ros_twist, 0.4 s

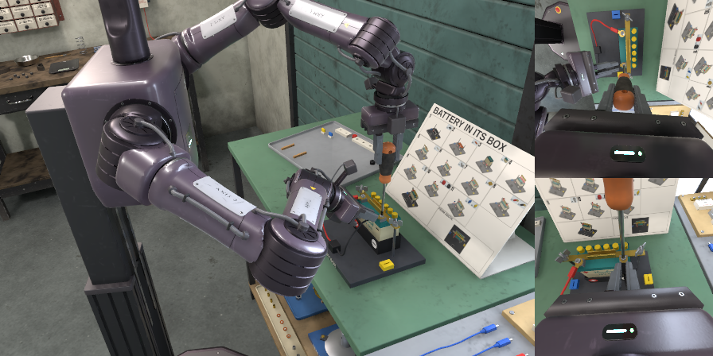R 532 -11 138, 76 21 -62, 27 -96 0, 8. L 564 -9 296, 0 0 -100, 99 13 0, 31. Base. Camera 278 -887 814, 1 85 -52, 99 -7 -8

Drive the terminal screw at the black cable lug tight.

right_twist: {linear: {x: 0.000, y: 0.000, z: 0.000}, angular: {x: 0.00, y: 0.00, z: 0.00}}
right_gripper: {position: 0.000}
left_twist: {linear: {x: -0.010, y: 0.003, z: 0.000}, angular: {x: 0.00, y: 0.01, z: -1.90}}
left_gripper: {position: 0.022}
cmd_vel: {linear: {x: 0.000, y: 0.000}, angular: {z: 0.000}}
